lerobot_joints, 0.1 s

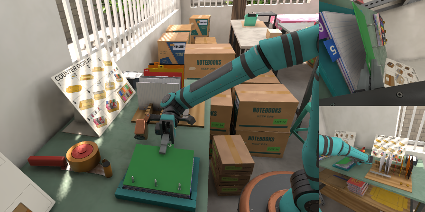R joints 27 5 122 74 89 -37, 632 -49 884, 30 92 -24, 7 23 97, 1. Base. Camera 669 472 1369, -5 -86 -51, -99 9 -5
{"j1.pos": 26.9, "j2.pos": 4.8, "j3.pos": 121.6, "j4.pos": 73.6, "j5.pos": 88.8, "j6.pos": -37.4, "grip.pos": 1, "forward.pos": 0.0, "left.pos": 0.0, "turn_left.pos": 0.0}

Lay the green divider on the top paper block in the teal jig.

{"j1.pos": 26.9, "j2.pos": 4.6, "j3.pos": 121.8, "j4.pos": 73.9, "j5.pos": 88.5, "j6.pos": -37.3, "grip.pos": 32, "forward.pos": 0.0, "left.pos": 0.1, "turn_left.pos": 0.0}
